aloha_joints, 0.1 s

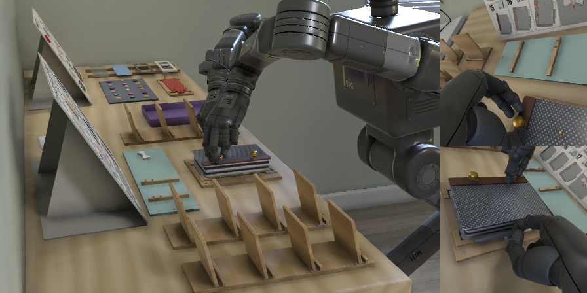R joints 89 67 -91 128 -93 43 -161, 380 -130 16, -21 24 -95, 69 72 3, 0, tips 32 78 94, 29 110 121, 5 40 64, -10 37 59, -22 38 55. L joints 118 9 -111 109 79 -97 142, 452 33 51, 1 0 -100, -71 -70 0, 21, tips 15 -29 124, 24 -65 126, 6 -65 126, -10 -40 66, -22 -39 59. Torso joints 190. Base. Camera 825 1295 531, -27 -90 -33, -96 29 0
[2.059, 0.157, -1.929, 1.901, 1.385, -1.688, 2.474, 0.22, 0.015, -0.029, 0.124, 0.024, -0.065, 0.126, 0.006, -0.065, 0.126, -0.010, -0.040, 0.066, -0.022, -0.039, 0.059, 1.551, 1.164, -1.593, 2.236, -1.626, 0.742, -2.816, 0.00, 0.032, 0.078, 0.094, 0.029, 0.110, 0.121, 0.005, 0.040, 0.064, -0.010, 0.037, 0.059, -0.022, 0.038, 0.055, 0.190, 0.000, 0.000, 0.000]

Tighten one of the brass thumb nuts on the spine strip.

[2.059, 0.156, -1.929, 1.898, 1.389, -1.690, 2.472, 0.22, 0.015, -0.029, 0.124, 0.024, -0.065, 0.125, 0.006, -0.065, 0.126, -0.010, -0.040, 0.066, -0.021, -0.040, 0.059, 1.553, 1.159, -1.597, 2.233, -1.632, 0.759, -2.805, 0.00, 0.032, 0.078, 0.094, 0.026, 0.105, 0.123, 0.005, 0.040, 0.064, -0.010, 0.037, 0.059, -0.022, 0.038, 0.055, 0.190, 0.000, 0.000, 0.000]
